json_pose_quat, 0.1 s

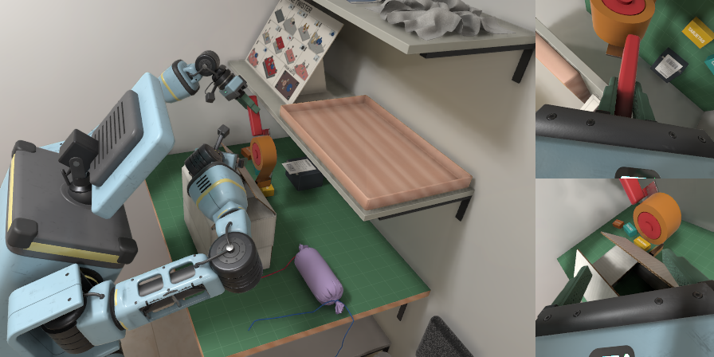R 518 156 1143, 52 71 -47, 81 -58 1, 110. L 676 330 1192, 62 -43 -65, 1 83 -55, 22. Base. Camera 149 -892 1861, 36 73 -58, 92 -39 7
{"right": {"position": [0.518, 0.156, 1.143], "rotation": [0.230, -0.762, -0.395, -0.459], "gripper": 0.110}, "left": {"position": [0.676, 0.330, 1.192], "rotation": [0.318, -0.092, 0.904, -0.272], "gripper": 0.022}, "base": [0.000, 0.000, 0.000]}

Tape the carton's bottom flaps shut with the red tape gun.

{"right": {"position": [0.519, 0.155, 1.142], "rotation": [0.230, -0.762, -0.395, -0.458]}, "left": {"position": [0.675, 0.330, 1.216], "rotation": [0.320, -0.094, 0.900, -0.281], "gripper": 0.000}}
